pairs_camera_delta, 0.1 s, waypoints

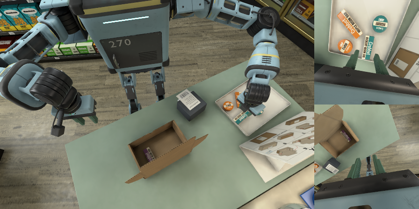R -235 55 607, 7 47 88, -99 14 1, 35. L 444 29 890, 21 37 91, 58 70 -42, 44. Base. Camera 1703, -7 -47 -88

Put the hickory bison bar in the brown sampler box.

R: position x=+0 y=+0 z=-1 rotation rx=-0.2 ry=+0.2 rz=+0.0 | L: position x=+13 y=-3 z=+3 rotation rx=-0.4 ry=-0.7 rz=-2.3 grip=-1 | base forward=+0 left=+0 turn_left=+0.0
